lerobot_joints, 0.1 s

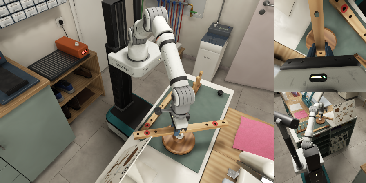R joints 35 48 70 0 62 96, 608 -381 113, 0 0 -100, -76 65 0, 29. Torso joints 548. Base. Camera 783 -826 820, -47 52 -71, 76 65 -2
{"j1.pos": 34.8, "j2.pos": 48.1, "j3.pos": 70.0, "j4.pos": 0.0, "j5.pos": 62.1, "j6.pos": 96.0, "grip.pos": 27, "t1.pos": 548.2, "forward.pos": 0.0, "left.pos": 0.0, "turn_left.pos": 0.0}

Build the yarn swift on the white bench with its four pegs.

{"j1.pos": 34.9, "j2.pos": 47.9, "j3.pos": 70.4, "j4.pos": 0.1, "j5.pos": 61.8, "j6.pos": 95.9, "grip.pos": 0, "t1.pos": 548.3, "forward.pos": 0.0, "left.pos": 0.0, "turn_left.pos": 0.0}
